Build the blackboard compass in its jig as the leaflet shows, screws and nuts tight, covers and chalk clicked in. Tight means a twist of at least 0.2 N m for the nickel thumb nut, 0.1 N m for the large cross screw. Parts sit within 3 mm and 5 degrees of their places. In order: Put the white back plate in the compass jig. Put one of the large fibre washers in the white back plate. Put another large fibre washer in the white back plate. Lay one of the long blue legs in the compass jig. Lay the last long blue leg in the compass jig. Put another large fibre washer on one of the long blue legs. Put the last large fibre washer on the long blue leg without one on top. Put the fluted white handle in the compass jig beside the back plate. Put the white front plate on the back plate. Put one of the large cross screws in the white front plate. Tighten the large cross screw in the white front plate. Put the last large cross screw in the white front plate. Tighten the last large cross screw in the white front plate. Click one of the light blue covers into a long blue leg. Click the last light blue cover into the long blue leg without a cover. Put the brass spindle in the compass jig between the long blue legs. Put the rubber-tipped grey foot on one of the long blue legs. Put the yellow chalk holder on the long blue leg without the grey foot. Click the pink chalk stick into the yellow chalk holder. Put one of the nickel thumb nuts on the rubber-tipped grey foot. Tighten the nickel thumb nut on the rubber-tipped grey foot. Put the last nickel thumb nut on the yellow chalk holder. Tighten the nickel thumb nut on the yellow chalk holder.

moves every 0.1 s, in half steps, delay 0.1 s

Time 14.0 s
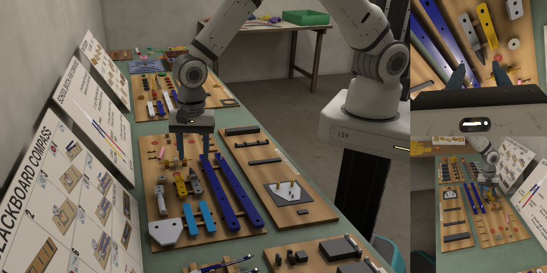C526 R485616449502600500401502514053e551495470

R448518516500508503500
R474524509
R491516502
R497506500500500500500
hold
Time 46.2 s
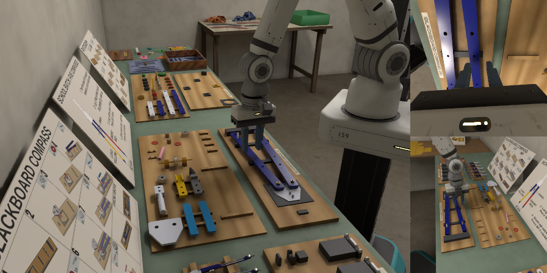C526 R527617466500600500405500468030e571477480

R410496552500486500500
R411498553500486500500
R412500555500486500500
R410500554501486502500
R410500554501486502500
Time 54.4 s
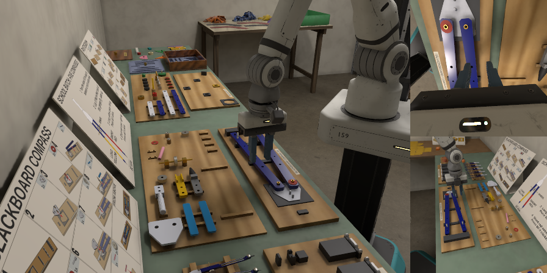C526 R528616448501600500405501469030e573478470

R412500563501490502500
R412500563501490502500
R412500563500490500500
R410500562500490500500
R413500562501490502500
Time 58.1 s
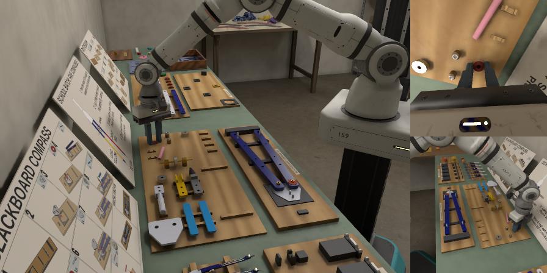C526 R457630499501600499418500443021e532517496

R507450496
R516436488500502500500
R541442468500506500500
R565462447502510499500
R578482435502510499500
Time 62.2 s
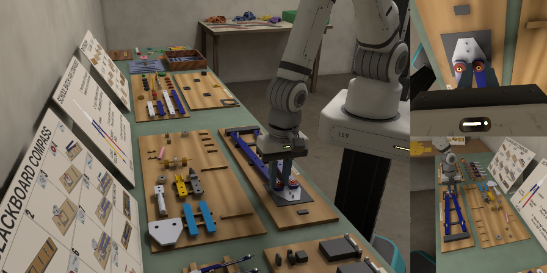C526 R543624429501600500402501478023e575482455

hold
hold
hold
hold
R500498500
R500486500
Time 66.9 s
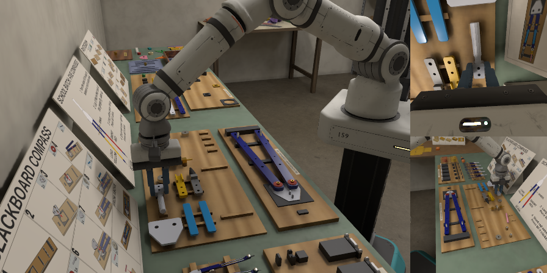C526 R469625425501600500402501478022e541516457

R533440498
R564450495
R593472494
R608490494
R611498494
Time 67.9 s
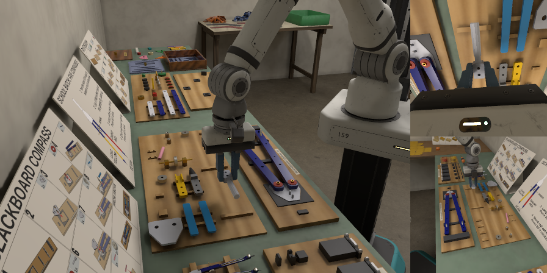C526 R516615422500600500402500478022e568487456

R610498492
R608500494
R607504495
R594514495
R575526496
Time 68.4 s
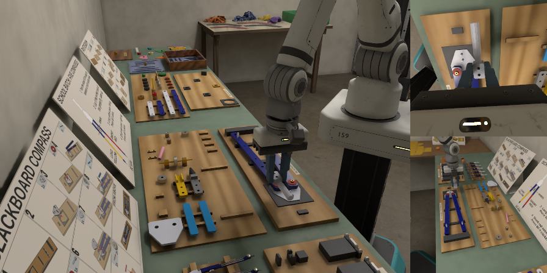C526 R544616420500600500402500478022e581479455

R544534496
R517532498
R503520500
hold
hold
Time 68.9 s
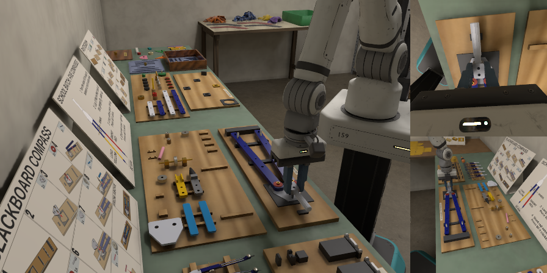C526 R549622420501600500402501478022e580481451

hold
R498506501
R498510501
R500510500
R499508498
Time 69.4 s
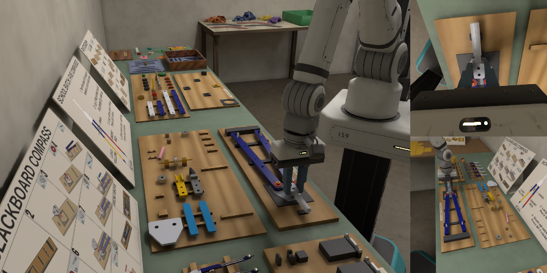C526 R549624420501600500402501478022e579482450

R500508500
R500508500
hold
hold
hold
R500506500
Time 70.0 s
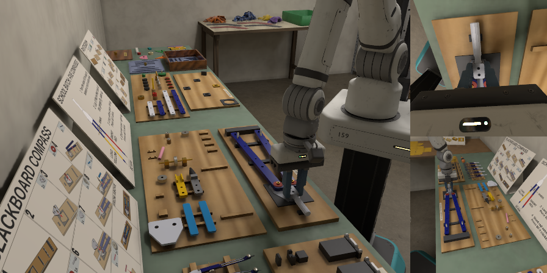C526 R549625420501600500402501478022e579483450

R500510500
R500508500
hold
R500504500
hold
R500504500500500500540
R500504500500500500540
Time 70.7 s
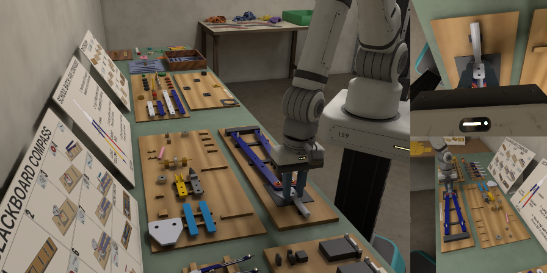C526 R549626420501600500402501478022e578484449

R500504500500500500540
R500500500500500500540
R500498500500500500540
hold
hold
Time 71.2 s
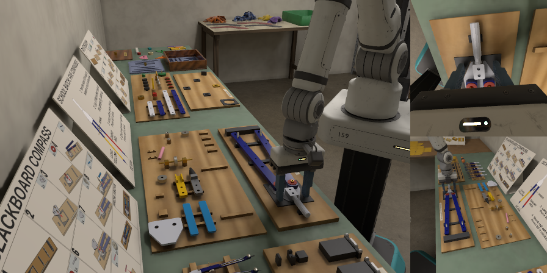C526 R549627420501600500402501478064e578484449

hold
hold
hold
R501498502
R501486502
R497470500500498500500
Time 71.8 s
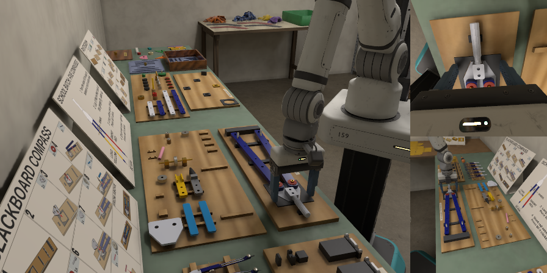C526 R549627420501600500402501478082e578484449

R483454493500490500500
R465446488500480500500
R444458477500466500500
R428478472500454500500
R420496469500450500500
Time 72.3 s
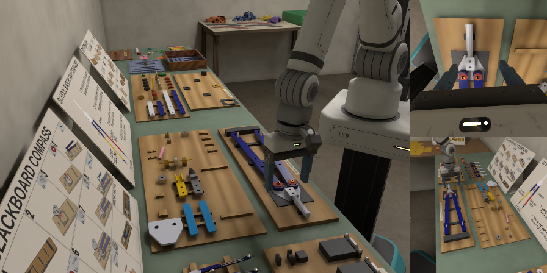C526 R541616417501600500408501461082e578482453

R417500468500450500500
R419500470500450500500
R420500469498450501500
R420500469498450501500
R419500470500450503500
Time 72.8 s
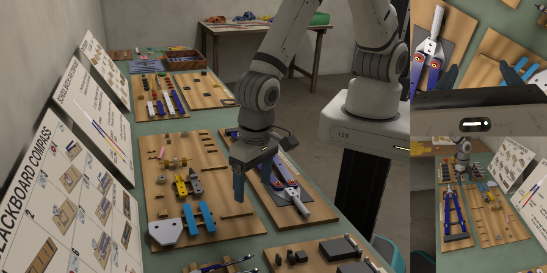C526 R519616408501600500435501424082e568491449

R417500468501450502500
R419500467500450500500
R420498469500450500500
R420498469498450501500
R420500469498450501500
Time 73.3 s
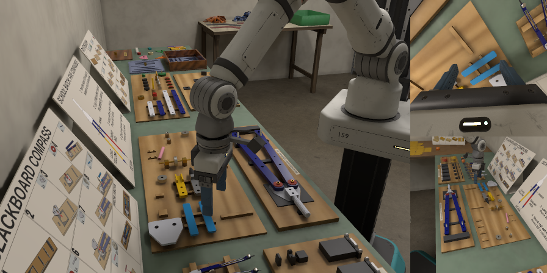C526 R498616400501600501475501403082e557504445

R420502469498450501500
R421506470498450501500
R430510474500456503500
R452518481501470502500
R475522490500484500500
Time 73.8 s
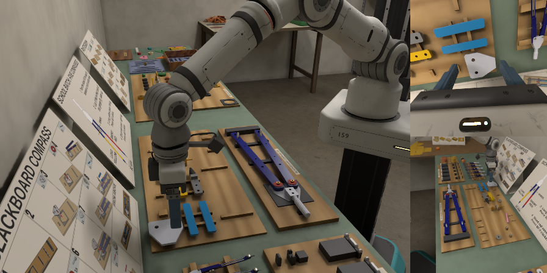C526 R479617392500600500517500402082e547521441

R492516497
hold
hold
hold
hold
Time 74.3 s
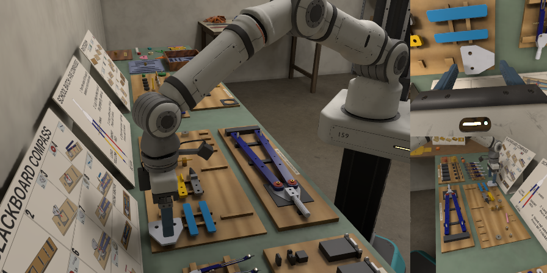C526 R477620392501600500521500402082e546523440

R500508500
R500518500
R500528500
R500530500
R500526500
R500520500
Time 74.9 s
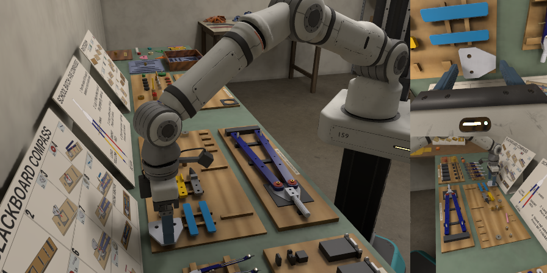C526 R477626392501600500521500402082e545527439

R500512500
hold
hold
hold
hold
R500498500501500502460
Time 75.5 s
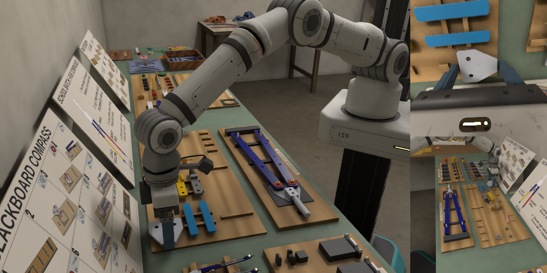C526 R477628392501600500521500402082e545528439

R500498500501500502460
R500500500500500500460
R500500503500500500460
R500498503500500500490
R500488500500500500490
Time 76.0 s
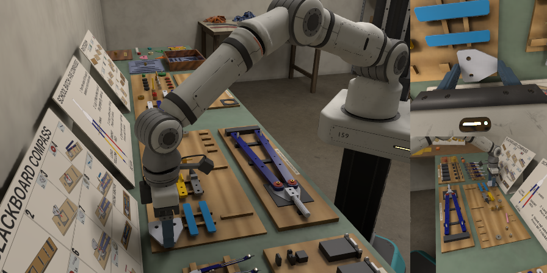C526 R477628392500600501521501402073e545528439

R503472500500500500490
R512452505
R527442513
R555450527
R581472539
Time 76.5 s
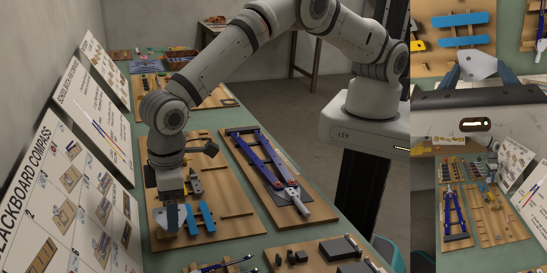C526 R482617394500600500521501402073e550515442

R596488547
R597496548
R597498548
R596500547
R596500547
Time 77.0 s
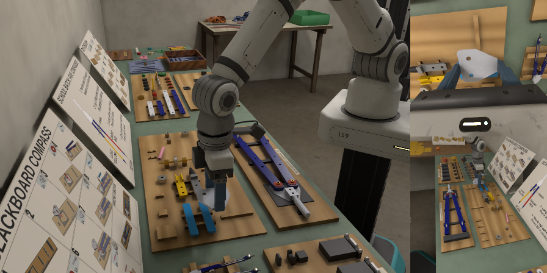C526 R507616407500600500521501402073e563495448

R597500548
R599498547
R597498545
R596500547
R593500546
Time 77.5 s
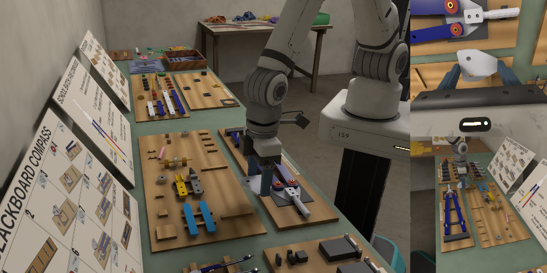C526 R533616419500600501521501402073e576482454

R583506542
R570512535
R545522522
R522524510
R505518503
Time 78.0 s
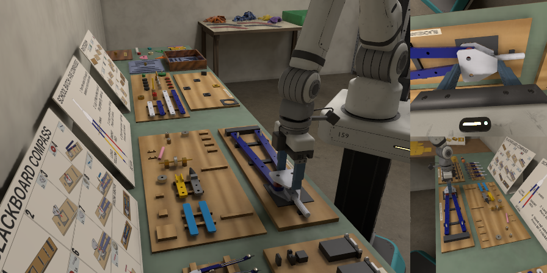C526 R548620426500600501522501402073e581479456

hold
hold
hold
R499504498
R497510500
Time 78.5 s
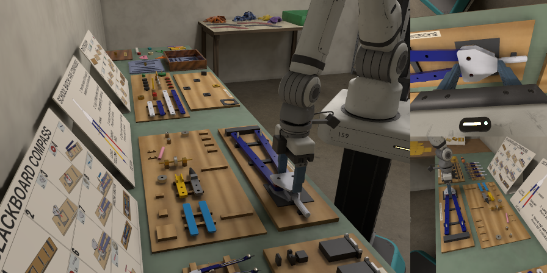C526 R548621426500600501521501402073e580480455

R498510501
R500508500
R500508500
R500510500
hold
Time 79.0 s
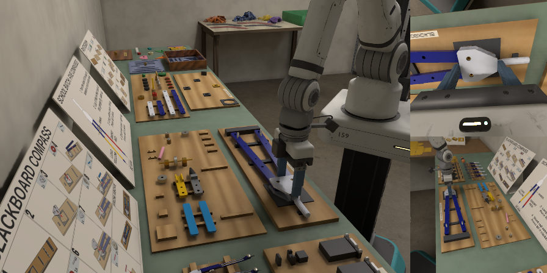C526 R548623426500600501521501402073e579481454

hold
hold
R500504500500500500514
R500504500500500500509
hold
hold
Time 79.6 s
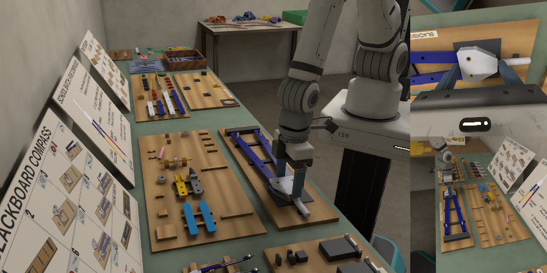C526 R548624426500600501522501402082e578481454

R500496500
R500484500
R495472504500496500500
R479464521500484500500
R459464538500470500500
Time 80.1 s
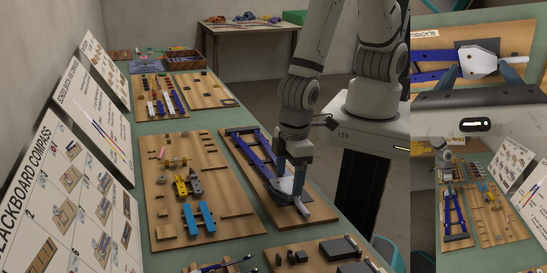C526 R547620427500600501524501403082e580479457

R442474553500460500500
R435490562500454500500
R431498564500450500500
R429500564500450500500
R429500564501450502500
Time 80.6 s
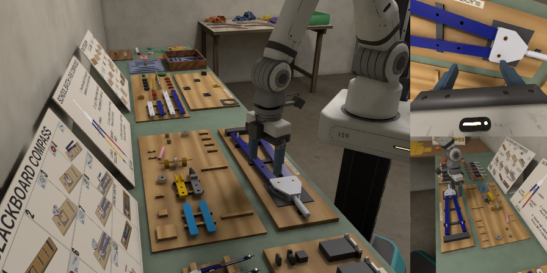C526 R531616441501600500559499419082e574478467

R429500564501450502500
R430500563501448502500
R431500564501450502500
R431500564501450502500
R429500564500450500500
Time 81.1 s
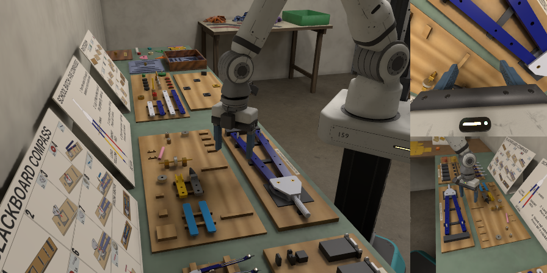C526 R513616458500600500588499453082e564482476

R429500564500450500500
R429500564501450502500
R431500564501450502500
R431500564501450502500
R429500564501450502500
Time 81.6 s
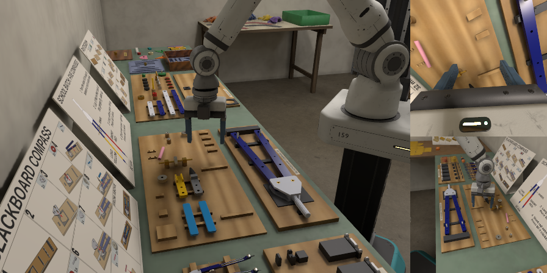C526 R495616475501600499600499497082e555488485

R429500564501450502500
R430500563500450500500
R431500564500450500500
R435504562501452502500
R439510555501458502500
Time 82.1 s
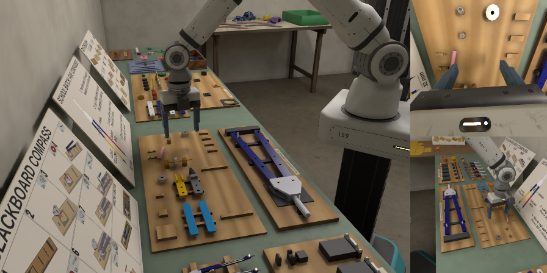C526 R476616491501600500591499541082e545497493

R458518537501470502500
R477524520500484500500
R494516505
R498506501
hold
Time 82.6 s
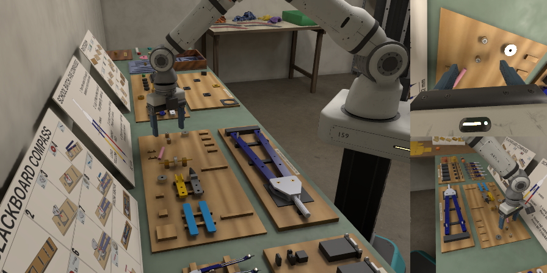C526 R469620498502600500582499557082e541503496

hold
R500512500501500502460
R498524501501500502460
R498532501500500500460
R498528501
